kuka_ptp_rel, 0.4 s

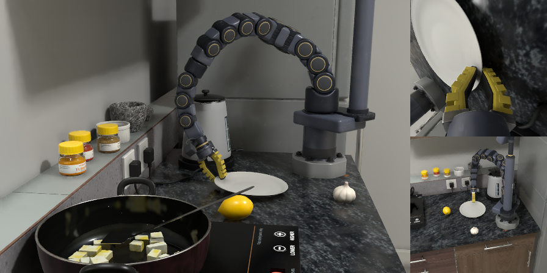R joints 42 21 -20 21 47 20 102, 332 -70 933, -28 44 -85, 45 -73 -52, 1. Camera 1143 987 1360, -57 -79 -23, -81 59 0

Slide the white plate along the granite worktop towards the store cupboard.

PTP_REL {A1 0.74, A2 -0.04, A3 0.25, A4 0.18, A5 -0.62, A6 -0.10, A7 -1.04}
GRIP(0.3)
